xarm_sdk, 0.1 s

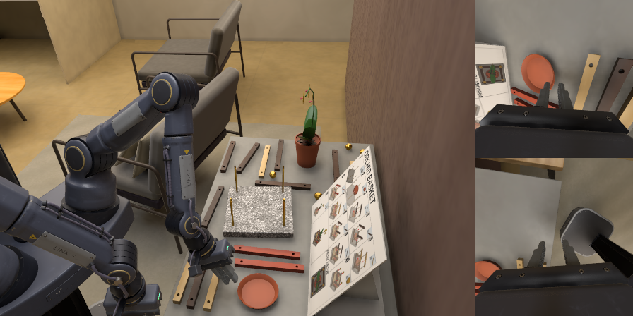R 420 -39 113, 0 0 -100, -84 -55 0, 34. L 500 200 57, 41 17 -89, -83 -34 -45, 16. Base. Camera 907 -319 937, -45 67 -59, 85 53 -6
right.set_servo_cartesian([420.1, -38.9, 112.6, 180.0, -0.2, -56.9])
right.set_gripper_position(266)
left.set_servo_cartesian([499.9, 200.2, 57.4, -153.3, 0.0, -67.5])
left.set_gripper_position(124)
base.move(0.0, 0.0, 0.0)

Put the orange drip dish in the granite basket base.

right.set_servo_cartesian([420.1, -38.8, 112.6, 180.0, -0.2, -56.9])
left.set_servo_cartesian([502.8, 201.6, 50.5, -153.6, -0.1, -67.5])
